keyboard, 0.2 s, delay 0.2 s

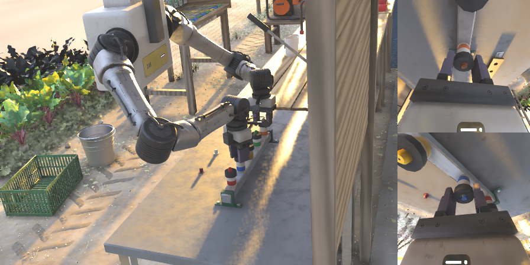R 51 731 1434, 0 100 0, 50 0 -87, 37. L 161 732 1697, 0 100 0, -88 0 48, 38. Camera 837, -5 40 91, 99 12 0

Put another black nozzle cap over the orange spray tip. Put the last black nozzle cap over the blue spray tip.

R> e22 x11 L> f1 e22 x12
